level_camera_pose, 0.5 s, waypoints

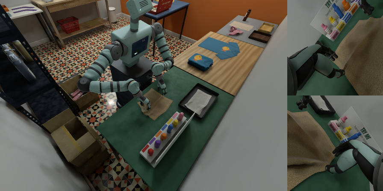R 17 783 549, 0 100 0, 84 0 -54, 40, tips 13 13 104, 17 66 105, 3 66 105. L 147 781 689, 0 100 0, -60 0 80, 40, tips 13 -13 104, 18 -65 105, 4 -66 105. Base. Camera 848, 1 77 64, 100 -1 0
R504696387500600500584500446040t500500500i500500500m500500500 L537695422500600500440500580040t500500500i500500500m500500500 B500500500

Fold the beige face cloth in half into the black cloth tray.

R506702386500600500577500436032t500506500i500496500m500498500 L536703422500600501437500578032t500494500i500504500m500502500
